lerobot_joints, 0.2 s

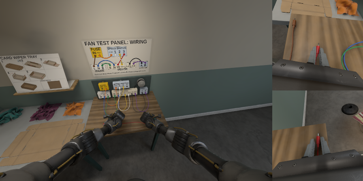R joints 40 2 -66 46 11 -93 -67, 588 -218 866, 19 -68 -71, -96 -27 0, 21. L joints 38 4 -62 43 30 -94 -81, 579 285 866, 6 71 -70, 100 -9 0, 12. Torso joints 937. Base. Head 0 40. Camera 134 0 1642, 77 0 -64, 0 -100 0
{"right_j1.pos": 39.5, "right_j2.pos": 2.1, "right_j3.pos": -66.1, "right_j4.pos": 46.5, "right_j5.pos": 11.4, "right_j6.pos": -92.8, "right_j7.pos": -67.3, "right_grip.pos": 19, "left_j1.pos": 38.5, "left_j2.pos": 4.3, "left_j3.pos": -62.1, "left_j4.pos": 42.8, "left_j5.pos": 29.7, "left_j6.pos": -93.5, "left_j7.pos": -80.6, "left_grip.pos": 10, "t1.pos": 936.5, "forward.pos": 0.0, "left.pos": 0.0, "turn_left.pos": 0.0, "pan.pos": 0.0, "tilt.pos": 40.0}

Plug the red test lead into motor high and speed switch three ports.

{"right_j1.pos": 39.6, "right_j2.pos": 1.9, "right_j3.pos": -66.0, "right_j4.pos": 46.1, "right_j5.pos": 11.3, "right_j6.pos": -92.7, "right_j7.pos": -67.3, "right_grip.pos": 3, "left_j1.pos": 38.5, "left_j2.pos": 4.1, "left_j3.pos": -61.5, "left_j4.pos": 42.5, "left_j5.pos": 29.4, "left_j6.pos": -92.9, "left_j7.pos": -80.6, "left_grip.pos": 0, "t1.pos": 936.4, "forward.pos": -0.2, "left.pos": 0.0, "turn_left.pos": 0.0, "pan.pos": 0.0, "tilt.pos": 40.1}
